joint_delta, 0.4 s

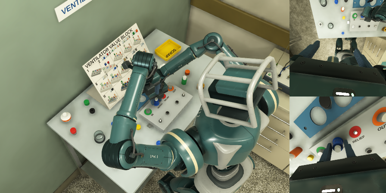R joints 107 3 -123 88 -69 59 80, 437 23 59, 0 1 -100, -9 -100 -1, 38. L joints -7 135 52 110 -33 102 -128, 278 216 432, 0 0 -100, 0 -100 0, 110. Torso joints 407. Base. Camera -213 564 1299, 47 -33 -82, -59 -81 -1

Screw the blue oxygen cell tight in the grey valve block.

R463523549501447542025500 B500500500
